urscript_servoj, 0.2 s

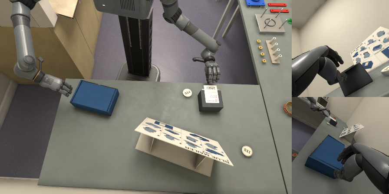R joints 33 68 -47 96 119 -57 -71, 506 -227 135, -4 18 -98, 12 98 17, 30, tips 17 24 123, 26 69 124, 6 70 125, -15 71 121. L joints -30 1 61 78 143 -74 -118, 216 555 84, 91 20 -37, -36 -9 -93, 31, tips 17 -23 123, 26 -70 125, 6 -70 125, -15 -70 121. Torso joints 734. Base. Camera 826 331 1020, -40 -12 -91, -26 97 -1
servoj([0.5691, 1.1876, -0.8227, 1.6735, 2.0693, -0.9957, -1.2328]) # right
rq_move(176) # right
set_thumb([0.017, 0.024, 0.123]) # right
set_index([0.026, 0.069, 0.124]) # right
set_middle([0.006, 0.070, 0.125]) # right
set_ring([-0.015, 0.071, 0.121]) # right
servoj([-0.5289, 0.0198, 1.0565, 1.3614, 2.4945, -1.2847, -2.0554]) # left
rq_move(174) # left
set_thumb([0.017, -0.023, 0.123]) # left
set_index([0.026, -0.070, 0.125]) # left
set_middle([0.006, -0.070, 0.125]) # left
set_ring([-0.015, -0.070, 0.121]) # left
set_torso([0.734])
set_base([0.000, 0.000, 0.0000])

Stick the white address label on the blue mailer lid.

servoj([0.5686, 1.1885, -0.8224, 1.6745, 2.0699, -0.9958, -1.2328]) # right
set_thumb([0.017, 0.023, 0.123]) # right
set_index([0.025, 0.069, 0.124]) # right
servoj([-0.4686, 0.0475, 1.0684, 1.2819, 2.4940, -1.3138, -2.0932]) # left
set_index([0.025, -0.070, 0.124]) # left
set_base([0.000, 0.000, 0.0001])
